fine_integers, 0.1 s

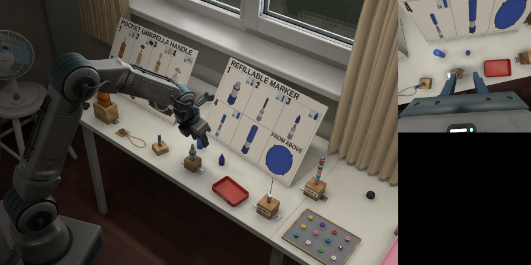R 517 -327 864, 29 -18 -94, -51 -86 1, 40. Camera -590 -659 1887, 73 22 -65, 29 -96 0
51691,-32721,86431,28899,-7991,5129,3995

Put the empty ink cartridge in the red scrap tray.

52651,-30765,85322,28917,-7989,5107,3495
